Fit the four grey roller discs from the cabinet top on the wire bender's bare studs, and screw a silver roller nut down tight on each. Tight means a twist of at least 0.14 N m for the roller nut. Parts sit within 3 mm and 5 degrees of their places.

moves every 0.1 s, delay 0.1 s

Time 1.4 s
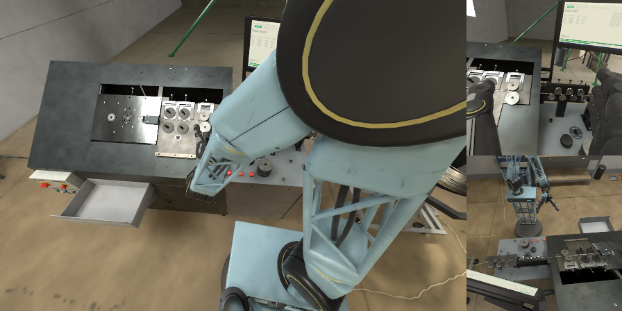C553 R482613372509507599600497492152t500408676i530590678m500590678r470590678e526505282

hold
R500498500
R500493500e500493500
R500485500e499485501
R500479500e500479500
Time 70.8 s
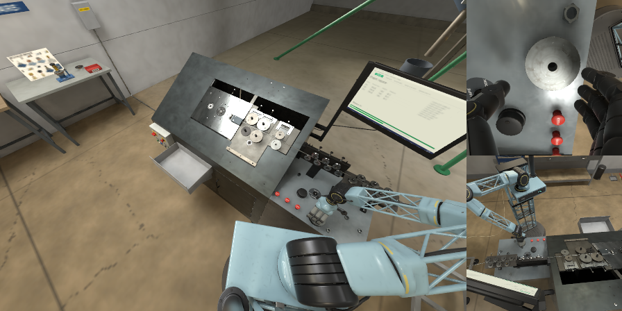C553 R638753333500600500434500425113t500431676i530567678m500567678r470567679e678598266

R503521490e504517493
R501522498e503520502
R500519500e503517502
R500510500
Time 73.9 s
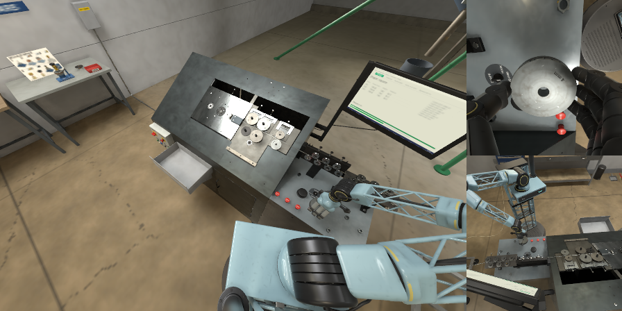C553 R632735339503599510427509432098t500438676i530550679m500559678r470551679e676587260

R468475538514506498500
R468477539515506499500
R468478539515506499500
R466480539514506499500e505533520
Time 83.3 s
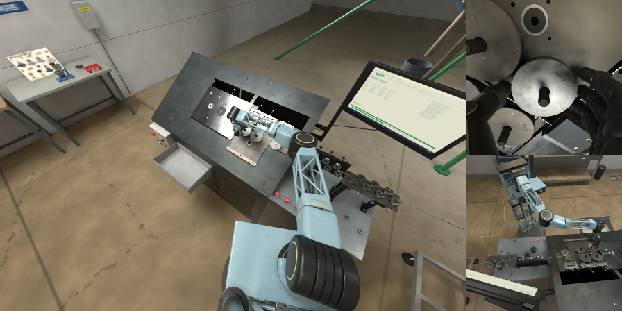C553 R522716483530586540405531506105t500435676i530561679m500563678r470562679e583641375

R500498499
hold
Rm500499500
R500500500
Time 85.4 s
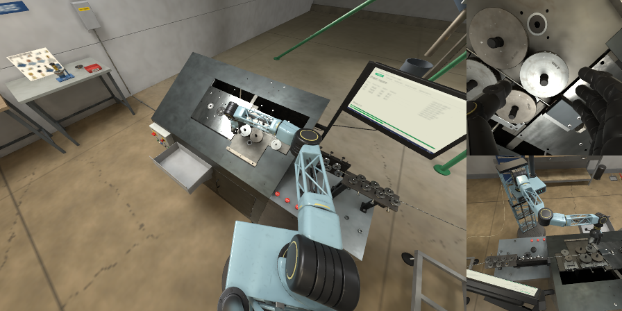C553 R517704477530586540405530506104t500435676i530561679m500562678r470562679e586636375

Rt500496501i500511500m500504501r500510500
Rt500491503i500526497m500513502r500525497
Rt500478501i500550486m500518501r500545490
Rt500478500i500548482m500522499r500546484
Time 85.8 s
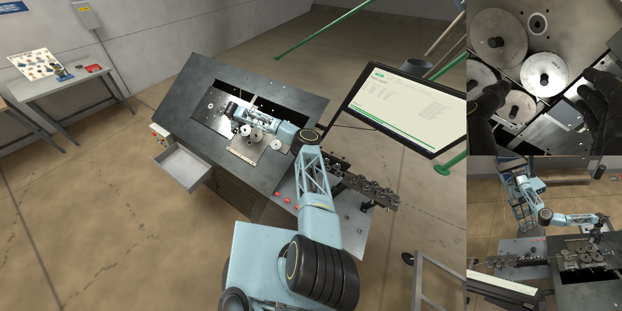C553 R517704477530586540405531506114t500431677i530573678m500568679r470572679e585636375

Rt500485499i500531485m500516498r500531485
Ri500512491r500516489
Rt500495498i500506495r500510492
Rt500497498i500505496
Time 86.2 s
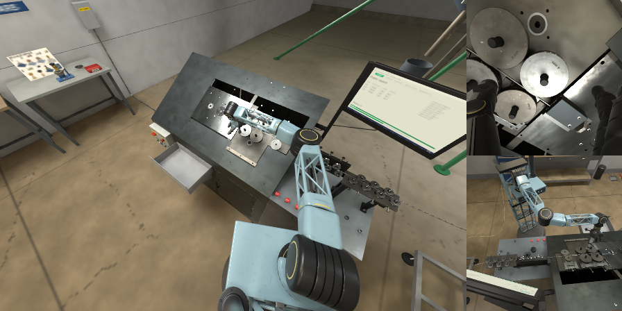C553 R517704477530586540405531506152t500411677i530619662m500590678r470618662e585636375

R500499499500500501500t500499499i500506494m500498500
R501494495503498503500t500504499m500494500
R503488489506495506500t500508500i500502498m500491500
R508482480508492508500t500510500m500490500
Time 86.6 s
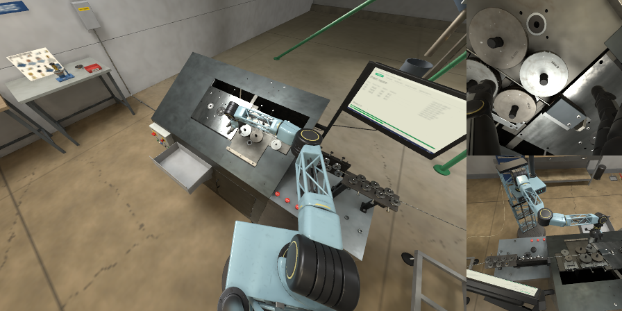C553 R518703476528586542404529506152t500410676i530623658m500588678r470624658e588636374

R512482473508490507500t500510500m500490500
R520488466506487503500t500509500m500490500
R527496460504484497500t500507500m500490500
R532501457502483493500t500506500m500490500e554496469
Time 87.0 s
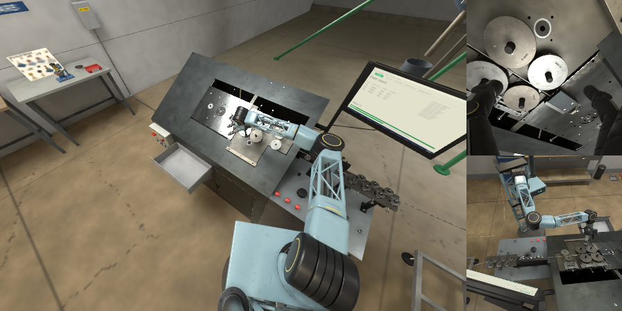C553 R522697466514583555402521494129t500422677i530625657m500574678r470624658e611636366

R533503458500483491500t500506499m500489500e547493470
R533506459499484489500t500507499m500489500e542489471
R533507460499485489500t500508499m500489500
R534508461498485489500t500508500m500489500
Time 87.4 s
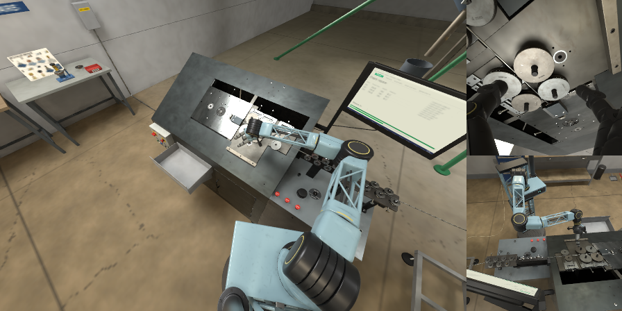C553 R536698448510579560410533471109t500429676i530625657m500561678r470624658e632633353

R534507461498485488500t500508500m500489500
R533508462498485488500t500509500m500488495
R533508462498486488500t500509500m500488489
R534509463497486488500t500510500m500489485
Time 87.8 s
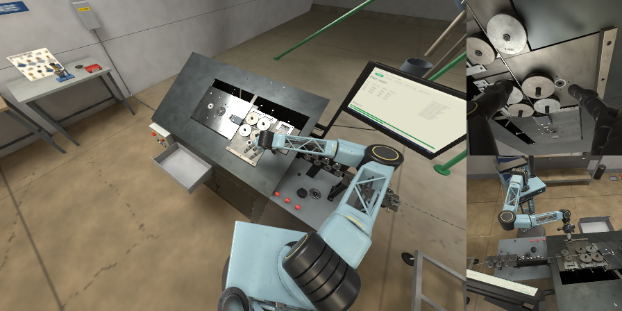C553 R551701431510578562427547451086t500438676i530625657m500547677r470624658e647625340

R534509463496486488500t500509500m500490487
R533509463496486489500t500509498m500491492e525479465
R533509463496486489500t500510493m500497497
R534510464496485489500t500511488m500497499
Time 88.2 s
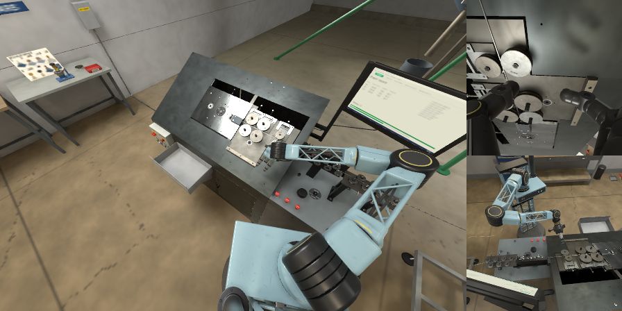C553 R566705415510579561448557436061t500449676i530625657m500532661r470624658e659616325

R533510464495485489500t500511484m500497500
R533510464494486490500t500510488
R533510465494486490500t500509493
R532511465494485491500t500500503i500499501m500497499r500500499
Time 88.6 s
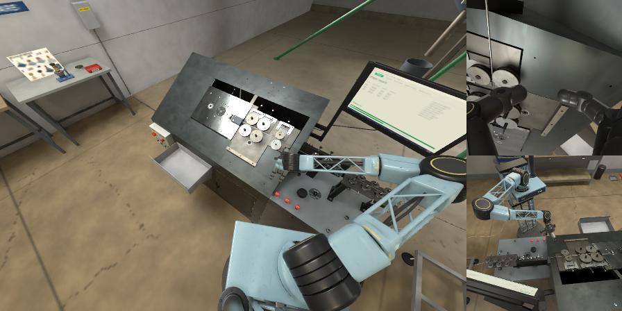C553 R580709400510580559474559424042t500464660i530625657m500529660r470624658e666604310

R532511465493485491500t500500504i500495505m500490496r500498502
R532511465493485491500t500496500i500501500m500500501r500502498
R531511465492485492500t500501497i500501499m500503501e501468471
R531511465492485493500t500502497m500505502
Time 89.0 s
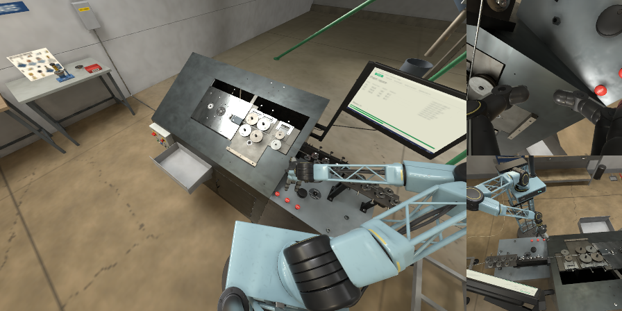C553 R595714385509584554502554416034t500465661i530623659m500523658r470621660e669591296

R532511465492485493500r500503497
R530511465492485493500t500504500
R529511465492484493500i500504496r500504496
R529512464491484493500
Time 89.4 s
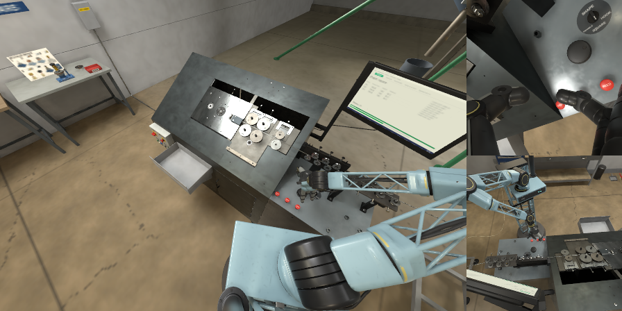C553 R608719369507588547527543414037t500467658i530622660m500528660r470622660e668577285

R529511464491485494500
R527511464491485494500
R527511463491484495500
R527511463491484495500
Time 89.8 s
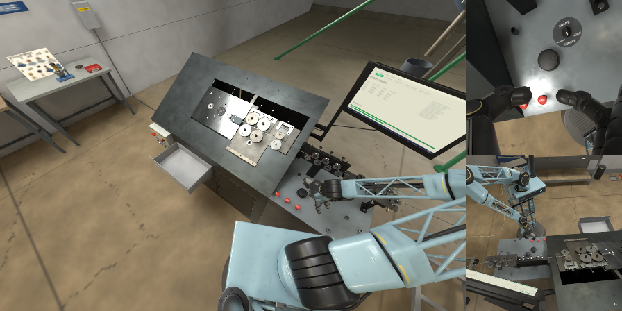C553 R621724353507592537551529419035t500470658i530622660m500528660r470622660e664565281

R527512463492484495500
R526513463492484495500
R526513463491484496500
R526514463491484496500
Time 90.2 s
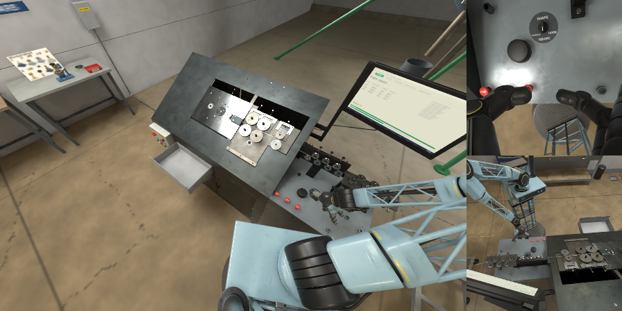C553 R633730337506596529572516432035t500470658i530622660m500528660r470622660e660558280

R526515463492483496500
R525517463492483497500
R524520464492483497500
R522526468493484497500
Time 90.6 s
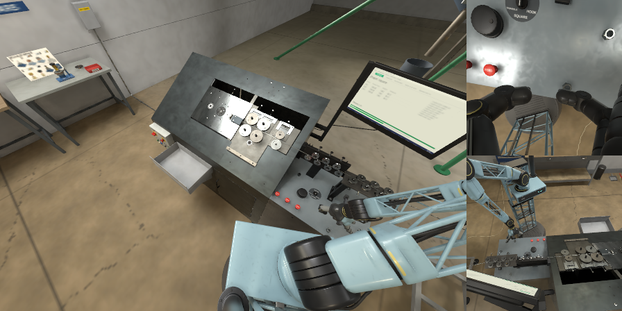C553 R644737321505598519588505452035t500470658i530622660m500528660r470622660e659557283

R517530472494485498500
R511533480496488498500
R505533490498492498500
R500530496500495498500
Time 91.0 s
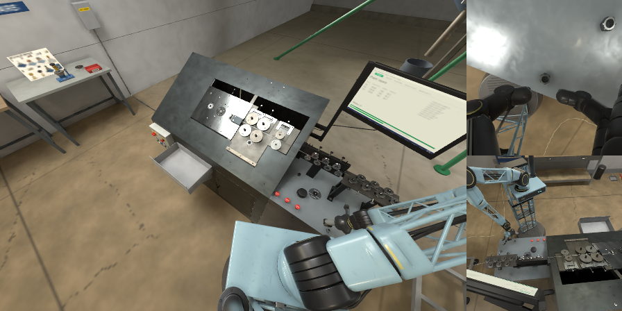C553 R652749309504599513596499473035t500470658i530622660m500528660r470622660e664567285

R499524498501497498500
R498513499
hold
hold
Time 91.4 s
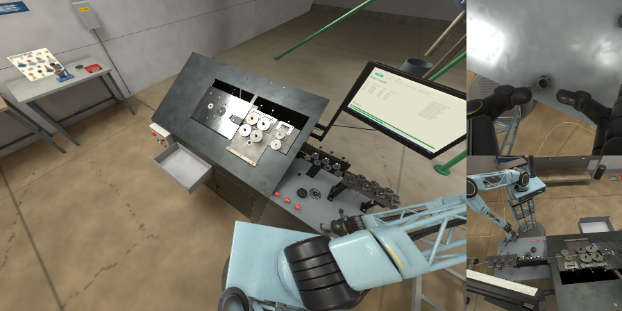C553 R652760308505599513598498478035t500470658i530622660m500528660r470622660e669578284

hold
R501508502496500501500
R502516504494500503500
R501520506495500502500
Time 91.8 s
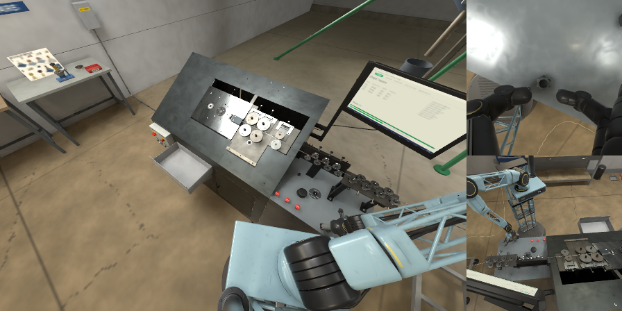C553 R652761308505599511598498478035t500470658i530622660m500528660r470622660e668579289

R501518502
R500511500499500500500
hold
hold
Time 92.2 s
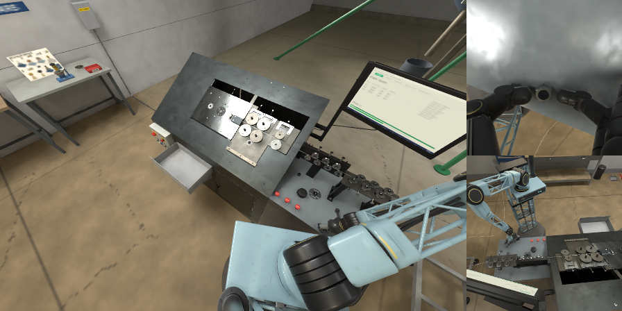C553 R653768309503600507598499478035t500470658i530622660m500528660r470622660e668585296

hold
R500500499t500501500i500503497m500498500r500503497
Rt500504500m500495500
Rt500508500m500492500
